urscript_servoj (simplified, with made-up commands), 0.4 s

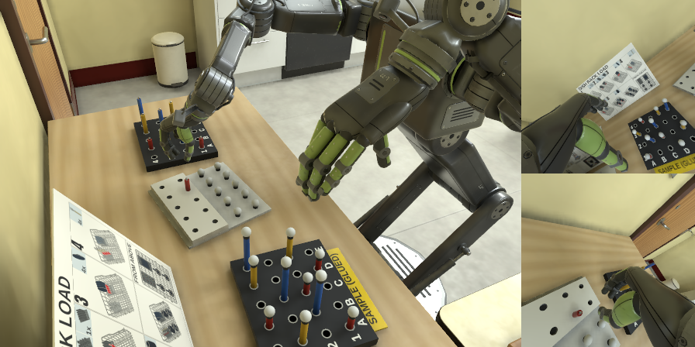R joints 97 12 -108 70 -113 88 -71, 610 -110 103, -1 0 -100, 65 -76 -1, 23, tips 15 28 124, 24 66 125, 6 66 125, -10 40 66, -22 40 59. L joints 104 67 -64 98 -98 96 -152, 477 371 359, 0 0 -100, -100 0 0, 96, tips 15 12 123, 21 -106 124, 4 -106 125, -13 -107 122, -28 -104 102. Torso joints 372. Base. Camera 737 717 678, -30 -73 -61, -93 38 0
right: servoj([1.6950, 0.2140, -1.8871, 1.2295, -1.9664, 1.5431, -1.2324])
right: rq_move(195)
right: set_thumb([0.015, 0.028, 0.124])
right: set_index([0.024, 0.066, 0.125])
right: set_middle([0.006, 0.066, 0.125])
right: set_ring([-0.010, 0.040, 0.066])
right: set_little([-0.022, 0.040, 0.059])
left: servoj([1.8189, 1.1668, -1.1134, 1.7026, -1.7130, 1.6785, -2.6498])
left: rq_move(0)
left: set_thumb([0.015, 0.012, 0.123])
left: set_index([0.021, -0.106, 0.124])
left: set_middle([0.004, -0.106, 0.125])
left: set_ring([-0.013, -0.107, 0.122])
left: set_little([-0.028, -0.104, 0.102])
set_torso([0.372])
set_base([0.000, 0.000, 0.0000])

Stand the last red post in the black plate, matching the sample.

right: servoj([1.6426, 0.0987, -1.8916, 1.1312, -1.9753, 1.5363, -1.1991])
right: set_index([0.024, 0.066, 0.126])
left: servoj([1.8200, 1.1648, -1.1134, 1.7043, -1.7132, 1.6799, -2.6467])
set_base([0.000, 0.000, -0.0001])
